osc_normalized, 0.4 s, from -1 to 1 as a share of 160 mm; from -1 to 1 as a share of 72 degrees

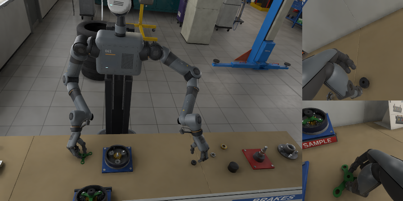R 519 -193 14, 31 49 -81, 78 -62 -8, 9, tips 17 29 123, 25 65 124, 6 44 70, -13 40 62. L 580 465 76, 1 0 -100, -84 -54 -1, 46, tips 17 -15 124, 26 -78 125, 6 -78 125, -13 -40 67. Base. Camera 1276 1 1034, -77 16 -62, 10 99 13

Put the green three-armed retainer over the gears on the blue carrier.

[0.001, 0.014, 0.068, 0.000, 0.000, 0.000, 1.00, 0.000, -0.006, 0.000, 0.000, 0.006, 0.000, 0.000, 0.000, -0.025, 0.000, 0.000, -0.019, 0.000, 0.000, 0.000, 0.000, 0.000, 0.000, 0.03, 0.000, 0.000, 0.000, 0.000, 0.000, 0.000, 0.000, 0.000, 0.000, 0.000, 0.000, 0.000, 0.000, 0.000, 0.000]
